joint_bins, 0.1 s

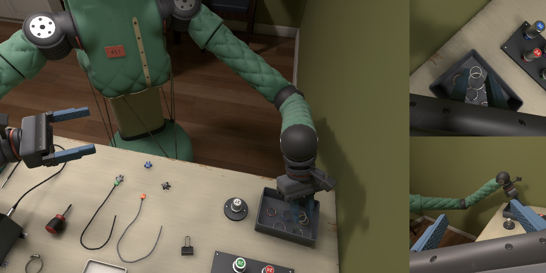R joints 58 62 -39 121 -38 46 -51, 637 -168 331, 3 100 -7, 100 -2 7, 110. L joints 55 35 -34 100 -136 98 31, 913 271 92, 52 -4 -86, -7 -100 0, 29. Torso joints 500. Camera 1108 -82 810, -58 23 -78, 38 93 0

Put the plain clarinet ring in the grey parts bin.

128 128 128 128 128 128 128 255 125 128 127 128 126 124 128 49 128
